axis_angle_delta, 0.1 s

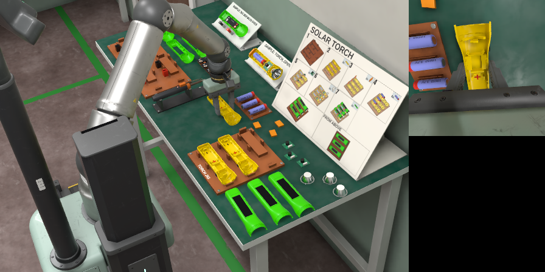R 326 -475 21, -6 -1 -100, 1 100 -1, 40. Camera -1019 140 1206, 70 -28 -66, -44 -90 -9

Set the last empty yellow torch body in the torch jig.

position: 0.0 0.0 0.8; gripper: 3.6
